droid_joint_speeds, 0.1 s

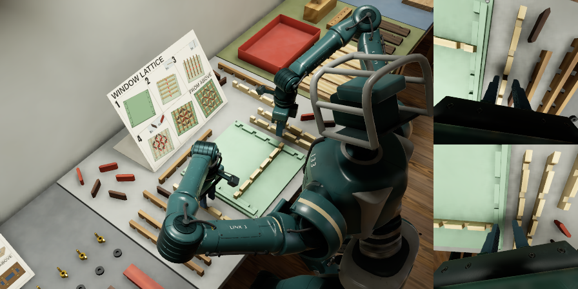R joints 134 42 -127 129 -67 69 55, 336 -163 72, 0 0 -100, 29 -96 0, 28. L joints 123 51 -120 124 -74 77 -115, 365 202 57, -1 0 -100, 2 100 0, 28. Torso joints 249. Base. Camera -140 805 1161, 41 -53 -74, -80 -60 -1

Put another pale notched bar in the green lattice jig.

[-0.20, 0.34, 0.09, 0.00, -0.22, 0.23, 0.48, 0.75, -0.01, 0.00, 0.00, -0.01, 0.00, 0.00, -0.01, 0.74, 0.000, 0.000, 0.000, 0.00]
